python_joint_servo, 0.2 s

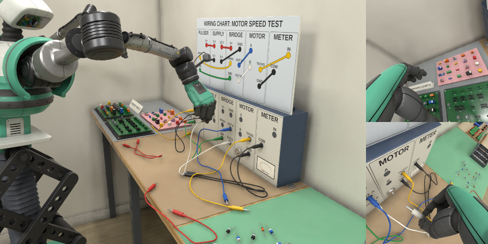R joints -1 112 -3 107 82 -74 122, 453 -498 191, 23 22 -95, -6 -97 -24, 0, tips 16 37 124, 16 58 126, 7 45 63, -10 42 56, -22 41 51. L joints 98 41 -62 108 66 -100 59, 512 113 353, 0 0 -100, -100 0 0, 96, tips 15 12 123, 21 -106 124, 4 -106 125, -13 -107 122, -28 -104 102. Torso joints 256. Base. Camera -320 -1164 510, 67 67 -31, 70 -71 -1
right.servo_j([-0.015, 1.951, -0.047, 1.861, 1.426, -1.291, 2.121])
right.gripper.move(0.000)
right.move_thumb(0.016, 0.037, 0.124)
right.move_index(0.016, 0.058, 0.126)
right.move_middle(0.007, 0.045, 0.063)
right.move_ring(-0.010, 0.042, 0.056)
right.move_little(-0.022, 0.041, 0.051)
left.servo_j([1.710, 0.709, -1.086, 1.882, 1.146, -1.746, 1.022])
left.gripper.move(0.096)
left.move_thumb(0.015, 0.012, 0.123)
left.move_index(0.021, -0.106, 0.124)
left.move_middle(0.004, -0.106, 0.125)
left.move_ring(-0.013, -0.107, 0.122)
left.move_little(-0.028, -0.104, 0.102)
torso.move(0.256)
base.move(0.000, 0.000, 0.000)

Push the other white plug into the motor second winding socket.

right.servo_j([-0.219, 1.932, 0.065, 1.739, 1.445, -1.244, 2.225])
right.move_thumb(0.018, 0.049, 0.120)
right.move_index(0.018, 0.046, 0.122)
right.move_ring(-0.010, 0.042, 0.057)
right.move_little(-0.021, 0.042, 0.052)
